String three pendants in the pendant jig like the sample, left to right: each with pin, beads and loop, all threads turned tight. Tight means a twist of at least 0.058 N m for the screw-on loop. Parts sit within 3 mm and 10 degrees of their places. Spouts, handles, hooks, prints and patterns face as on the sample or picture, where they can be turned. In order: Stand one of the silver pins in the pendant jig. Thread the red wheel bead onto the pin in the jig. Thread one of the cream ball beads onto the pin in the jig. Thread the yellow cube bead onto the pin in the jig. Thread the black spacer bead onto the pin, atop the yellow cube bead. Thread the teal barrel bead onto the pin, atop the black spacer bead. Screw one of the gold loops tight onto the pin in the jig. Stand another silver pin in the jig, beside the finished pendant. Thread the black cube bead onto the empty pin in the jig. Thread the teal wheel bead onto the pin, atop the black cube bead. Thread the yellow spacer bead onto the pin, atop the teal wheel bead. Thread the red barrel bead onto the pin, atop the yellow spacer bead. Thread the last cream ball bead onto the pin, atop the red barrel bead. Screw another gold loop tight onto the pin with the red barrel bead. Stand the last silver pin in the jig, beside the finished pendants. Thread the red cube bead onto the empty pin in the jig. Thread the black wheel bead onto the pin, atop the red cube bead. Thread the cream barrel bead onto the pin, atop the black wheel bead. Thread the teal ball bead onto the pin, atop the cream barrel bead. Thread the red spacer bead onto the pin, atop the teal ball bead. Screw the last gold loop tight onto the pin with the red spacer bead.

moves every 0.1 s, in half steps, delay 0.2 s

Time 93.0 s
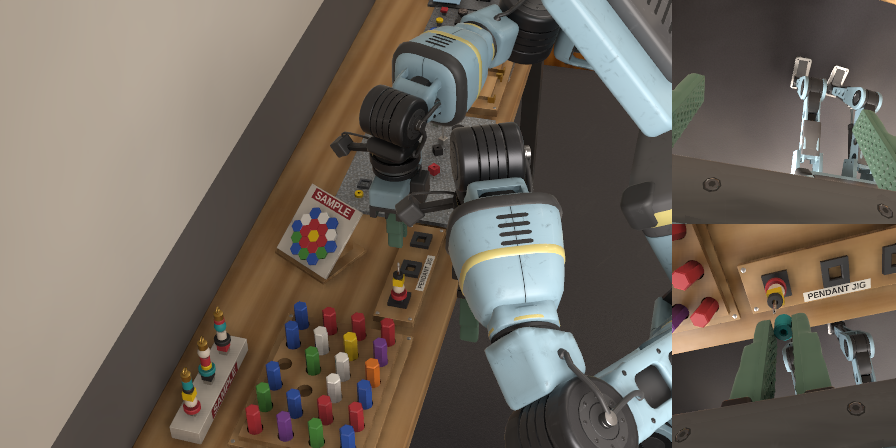C541 R507775552501600500529500596013e558721608 L530741485501600500529500596110e544717416

hold
R500510500
R500520500
R500524500
R500520500
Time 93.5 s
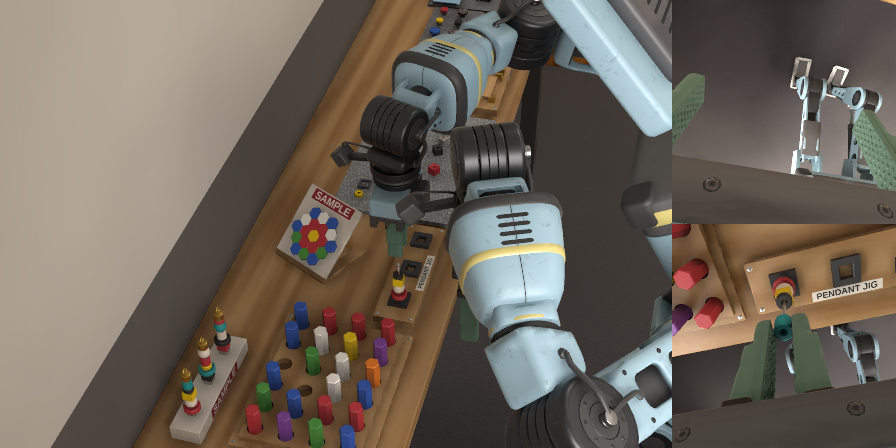C541 R507777550500600500529500596013e558722607 L530741485501600500529500596110e544717416

R500520500
R500524500
R500524500
R500520500
hold
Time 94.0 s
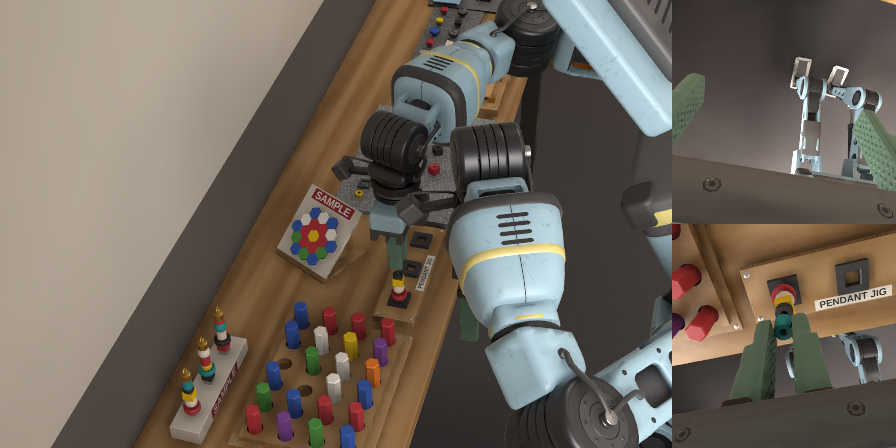C541 R507783550500600500529500596013e557726608 L530741485501600500529500596110e544717416

hold
R500500500
hold
R499500502500500500510
R500500500500500500508
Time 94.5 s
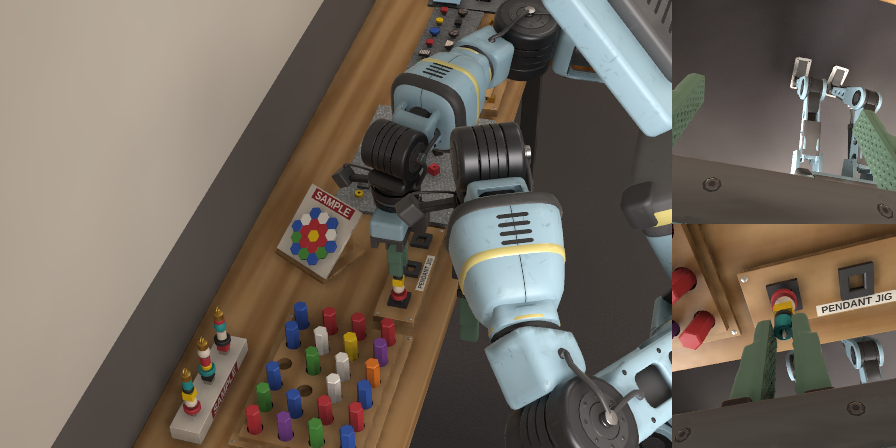C541 R507786550500600500529500596013e557727608 L530741485501600500529500596110e544717416

R500500500
hold
R500498500
R500486500e501484498
R501472503
R503462518
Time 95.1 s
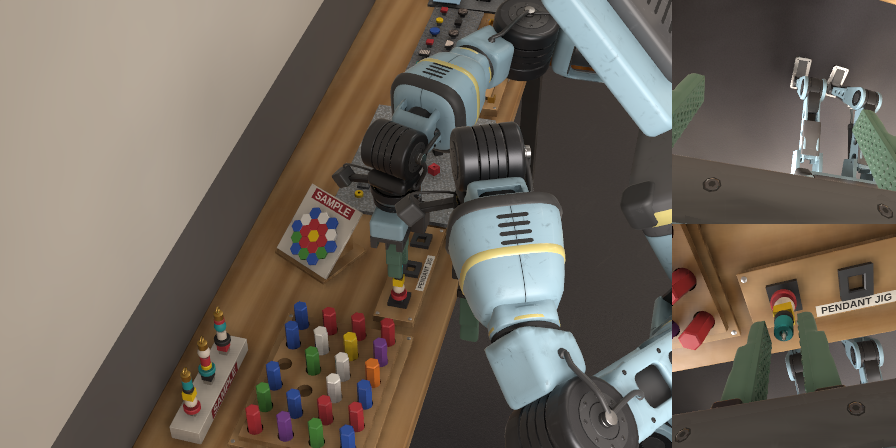C541 R507786550500600500529500596021e557727608 L530741485501600500529500596110e544717416

R507460538
R511474569
R514488593
R516502606
R516510606
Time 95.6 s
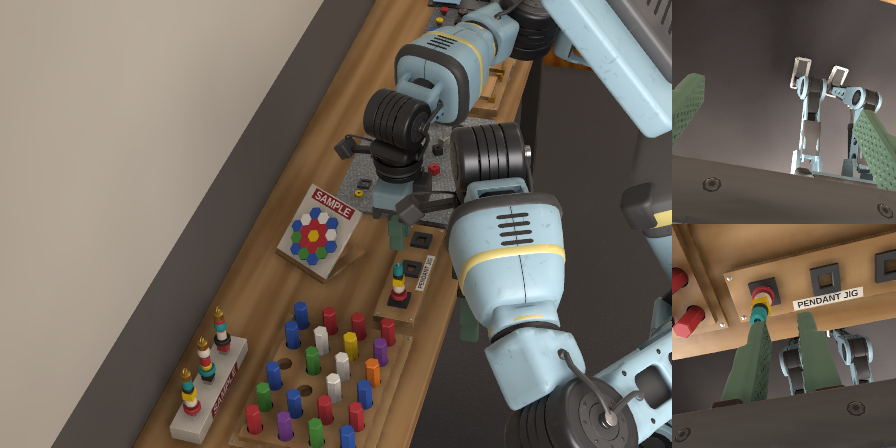C541 R509778559500600500529500596021e560721616 L530741485501600500529499596110e544717416

R518516607
R518518607e541506574
R516520606502500501500e545504569
R517522604e546512565
R517528602e546516559
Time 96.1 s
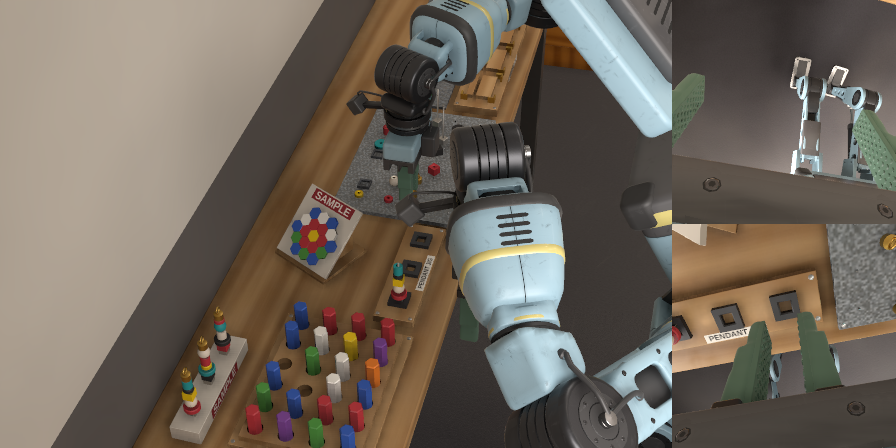C541 R514780588500600500529500596021e570723639 L530741485501600500529500596110e544717416

R516536600
R513542588500502500500
R512550573
R506546546
R502534520
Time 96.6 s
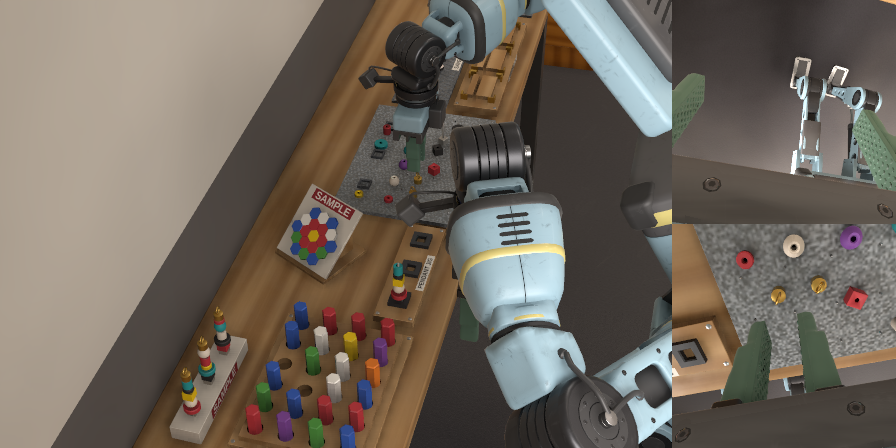C541 R518789615500600500530500595021e583728655 L530741485501600500529500596110e544717416

R501520504
R500506500
hold
hold
R498506499
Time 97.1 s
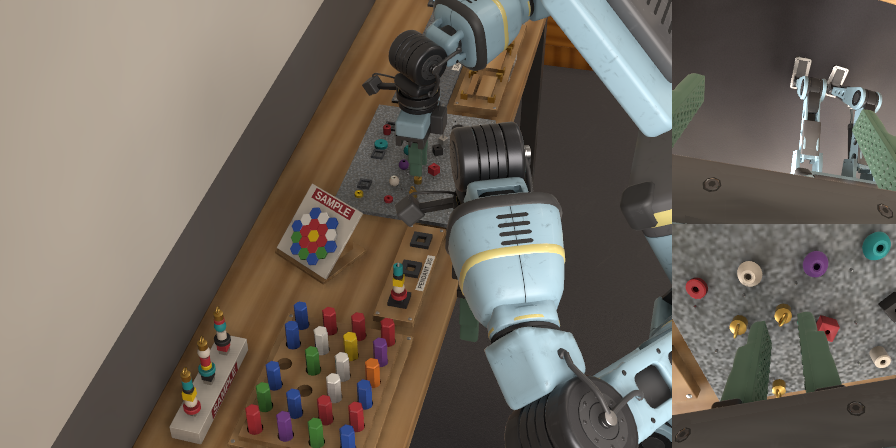C541 R519797622500600500530500595021e585732658 L530741485501600500529500596110e544717416

R498516499500502500500
R500524500
R500528500
R500522500
R500514500
hold
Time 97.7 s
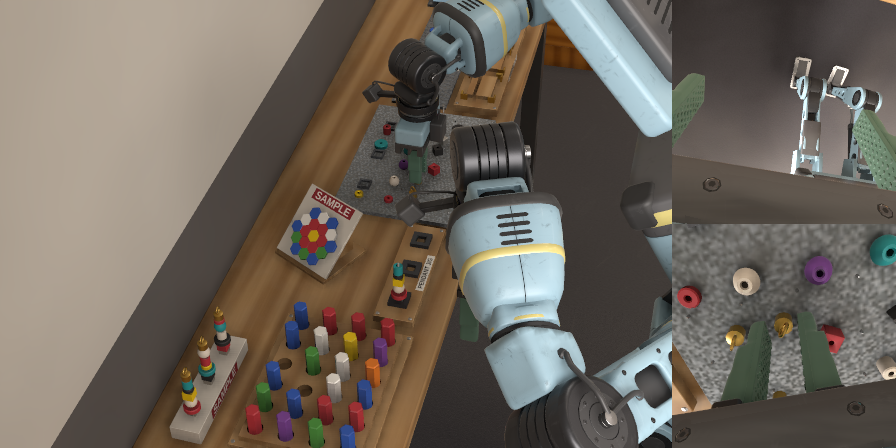C541 R519802622500600500531500595021e585734658 L530741485501600500529500596110e544717416

hold
R500500500500500500479
hold
hold
hold
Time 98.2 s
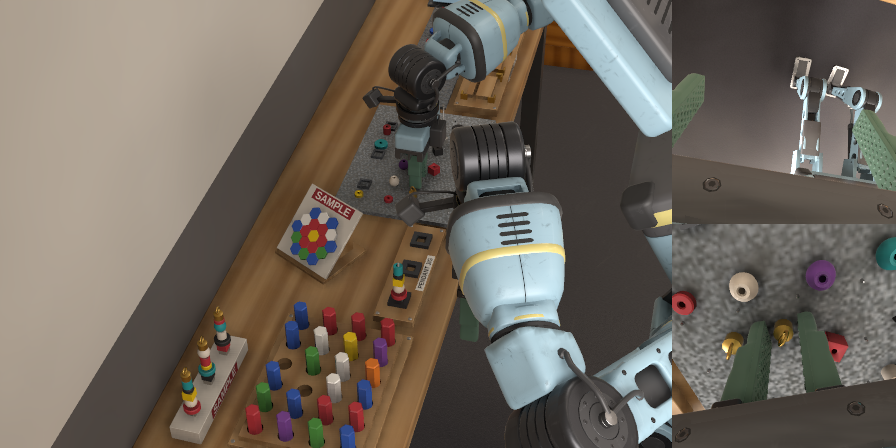C541 R519803622500600500531500595018e585735658 L530741485501600500529500596110e544717416

hold
hold
R500486500
R499470496500502500500
R496448480500504500500e494466492
R493432462500506500500
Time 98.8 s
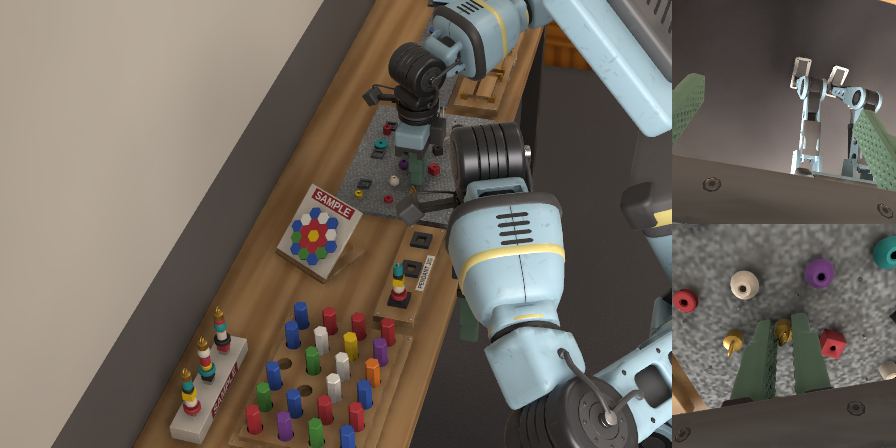C541 R519801622500600500531500595013e585735658 L530741485501600500529500596110e544717416

R490430440501510498500
R489442419501514498500
R485454409500516500500
R483464402500516500500
R484472400500516500500
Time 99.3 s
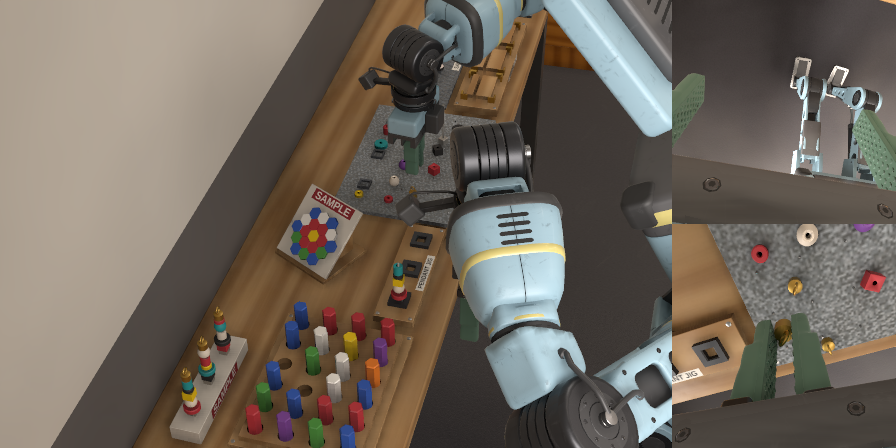C541 R516785606500600500540500592013e579726652 L530741485501600500529500596110e544717416

R485476398500516500500e457478431
R483478398500516500500
R483480398500516500500
R483484396498516499500
R483486398499516502500
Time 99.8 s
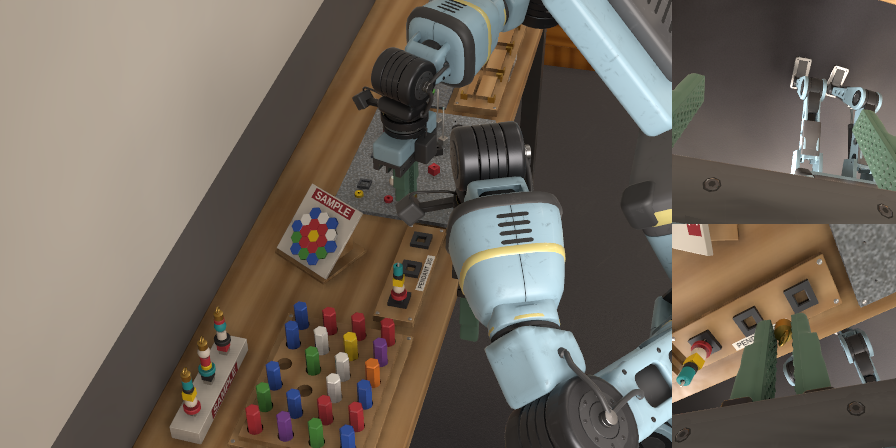C541 R512777578501600501554499584013e567721633 L530741485501600500529500596110e544717416

R485494403499514502500
R489502412500510500500
R491512443500506500500
R495518471
R497514491
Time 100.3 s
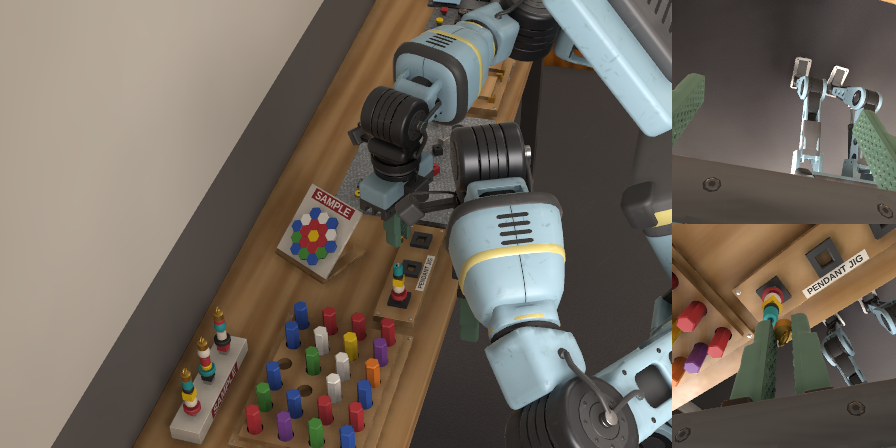C541 R508776552501600501564499577013e559720610 L530741485501600500529500596110e544717416

hold
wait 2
R502508501
R502518501
R500520500500502500500
R500518500
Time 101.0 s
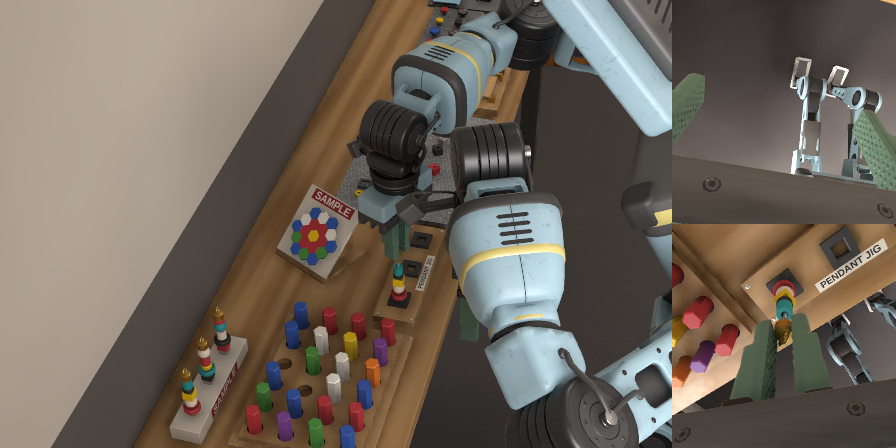C541 R507779550500600500564500577013e558722607 L530741485501600500529500596110e544717416

R500514500
R500510500
hold
hold
hold
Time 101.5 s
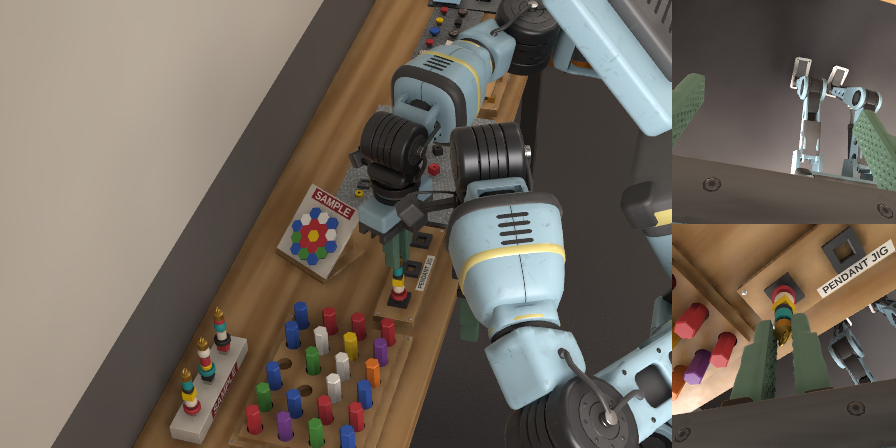C541 R507783550500600500565500576013e557724607 L530741485501600500529500596110e544717416

R500500500500544500500e503490499
R500500500500588500500
R500500500500602500500
R500500500500604500500
R500500500500604500500
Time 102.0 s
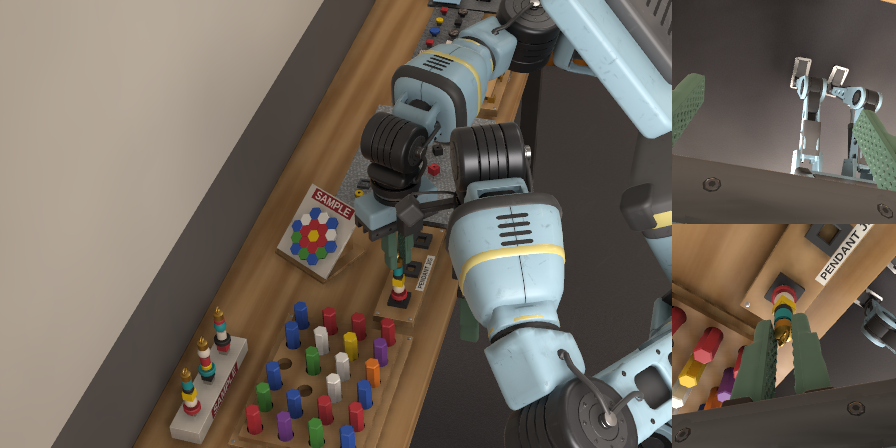C541 R507783550500600500591500542013e558723607 L530741485501600500529500596110e544717416

R500500500500604500500e501486496
R498500499500604500500
R498500499500604500500
R500500500502604501500
R500500500502604501500e504480493
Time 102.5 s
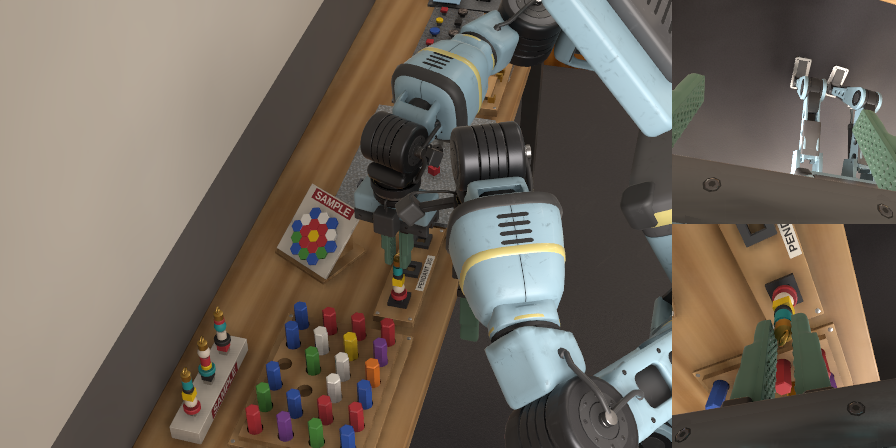C541 R507783550500600500585500447013e558720606 L530741485501600500529500596110e544717416

R498500499500604500500
R498500499500604500500
R500500500500606500500
R500500500500604500500
R500500500500604500500e506476489
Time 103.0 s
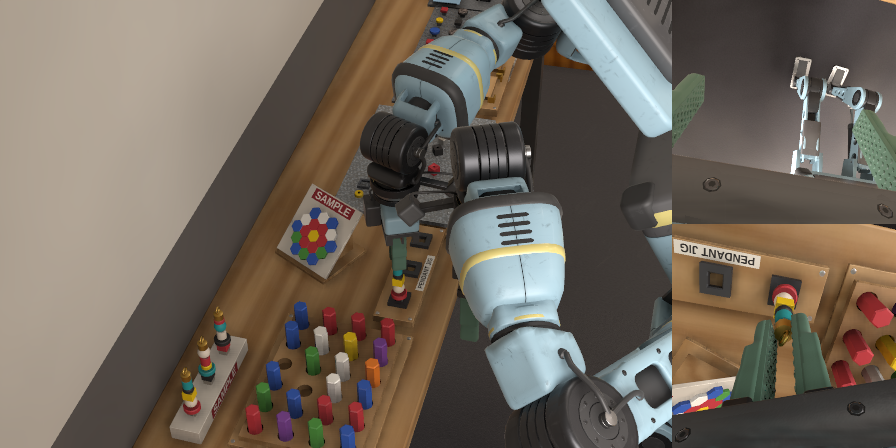C541 R507783550500600500502500400013e559716605 L530741485501600500529500596110e544717416

R498500499502604501500
R498500499502604501500
R498500499500604500500
R498500499499606502500
R498500499499604502500
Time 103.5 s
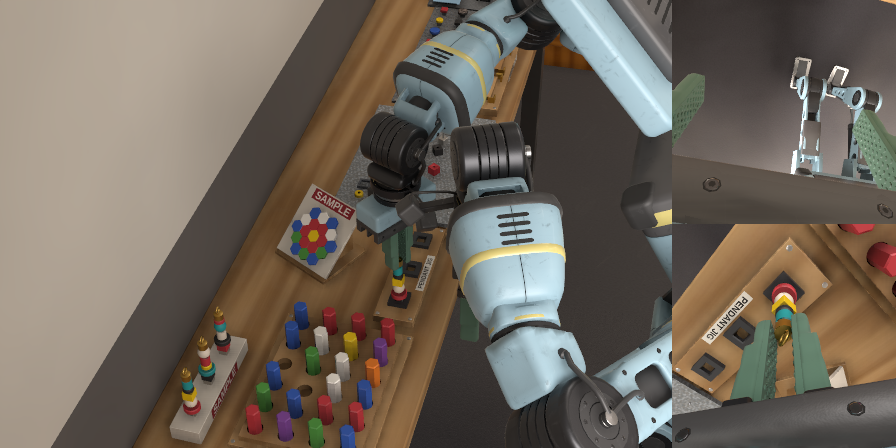C541 R507783550500600500418501443013e560711602 L530741485501600500529500596110e544717416

R498502499500604500500
R498502499500598500500
R498502499499562502500
hold
hold
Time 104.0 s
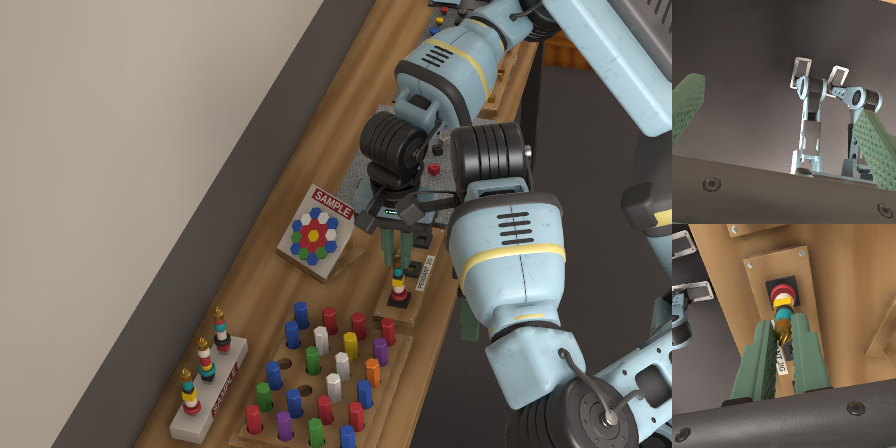C541 R507783550501600500406501533013e562706598 L530741485501600500529500596110e544717416

hold
R498500499502500501510
hold
R500500500500500500500
hold
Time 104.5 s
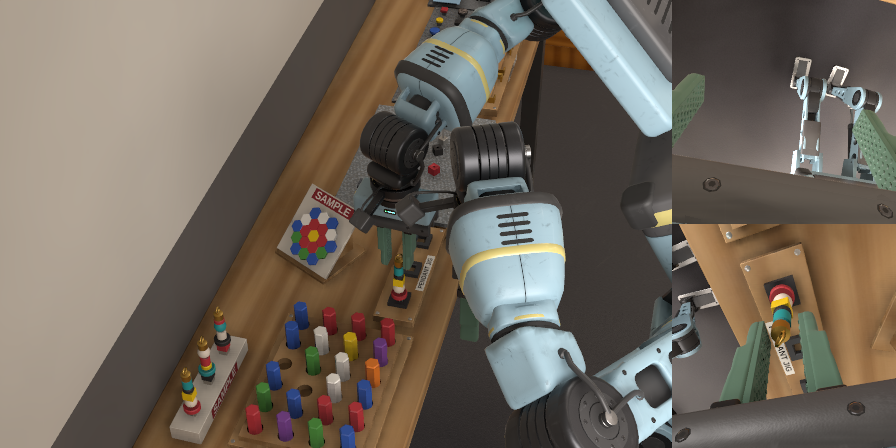C541 R507783550500600500407500536023e562705598 L530741485501600500529500596110e544717416

R500500500500476500500
R500500500500432500500
R500500500500402500500
R500502500500392500500
R500500500498392499500
